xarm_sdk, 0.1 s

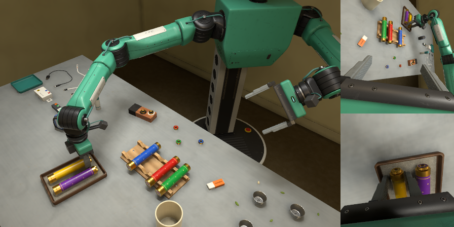R 520 -773 28, 0 -2 -100, 87 49 -1, 38. L 615 -198 271, -15 -80 -58, -66 -35 66, 110. Camera 1181 -557 793, -75 11 -65, 14 99 1
right.set_servo_cartesian([520.2, -773.3, 28.0, -179.3, 0.6, 119.5])
right.set_gripper_position(295)
left.set_servo_cartesian([614.5, -197.7, 271.0, 131.2, -28.8, -33.2])
left.set_gripper_position(850)

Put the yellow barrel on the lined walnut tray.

right.set_servo_cartesian([520.6, -772.6, 52.0, -179.3, 0.6, 119.5])
left.set_servo_cartesian([614.3, -197.6, 271.1, 131.2, -28.8, -33.2])
